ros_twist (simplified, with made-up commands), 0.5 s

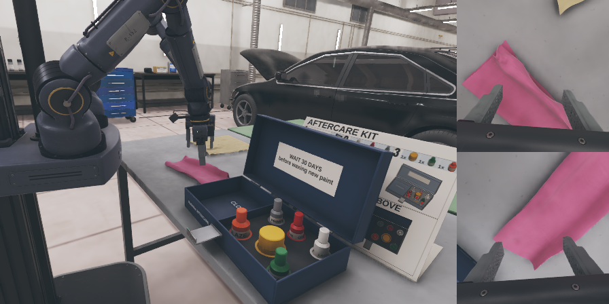R 441 -102 82, 9 -3 -100, 33 95 0, 80. L 471 35 84, -4 -8 -100, 92 -39 0, 80. Base. Camera 180 -953 403, 37 87 -32, 93 -37 4

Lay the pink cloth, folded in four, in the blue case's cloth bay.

right_twist: {linear: {x: -0.100, y: 0.055, z: 0.006}, angular: {x: 0.00, y: -0.13, z: 1.17}}
right_gripper: {position: 0.080}
left_twist: {linear: {x: 0.019, y: -0.087, z: 0.005}, angular: {x: -0.10, y: 0.10, z: -1.19}}
left_gripper: {position: 0.080}
cmd_vel: {linear: {x: 0.000, y: 0.000}, angular: {z: 0.000}}
